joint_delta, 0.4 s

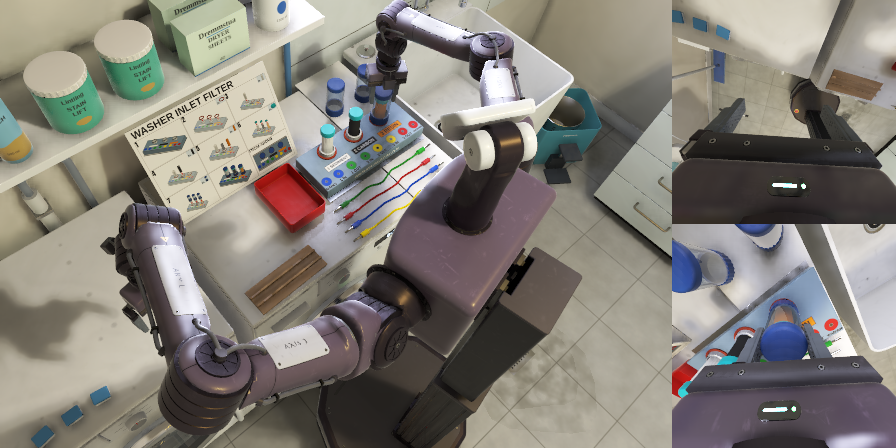R joints 84 60 -97 58 -78 4 131, 520 -511 136, 0 0 -100, -67 -74 0, 55. L joints -23 128 21 109 -72 30 129, 438 366 326, 0 0 -100, 0 -100 0, 110. Torso joints 852. Base. Camera -34 510 1320, 28 -43 -86, -79 -61 5

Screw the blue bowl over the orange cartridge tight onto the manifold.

R497498504496499499525514 B500500500
